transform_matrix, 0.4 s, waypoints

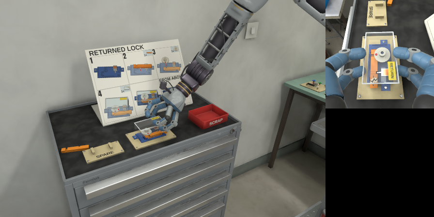R 730 -423 55, 77 0 -64, 0 -100 0, 41, tips 18 -29 130, 18 29 130, -18 34 132, -18 -33 131. Base. Camera 1059 246 525, -42 -77 -48, -88 48 1
matrix: 0.644 0.002 0.765 0.730 -0.001 -1.000 0.004 -0.423 0.765 -0.004 -0.644 0.055; gripper: 0.041; thumb: 0.018 -0.029 0.130; index: 0.018 0.029 0.130; middle: -0.018 0.034 0.132; ring: -0.018 -0.033 0.131
base: 0.000 0.000 0.000

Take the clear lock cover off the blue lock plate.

matrix: 0.639 0.007 0.769 0.731 -0.002 -1.000 0.011 -0.423 0.769 -0.008 -0.639 0.061; gripper: 0.042; thumb: 0.018 -0.029 0.131; middle: -0.018 0.009 0.122; ring: -0.018 -0.008 0.121
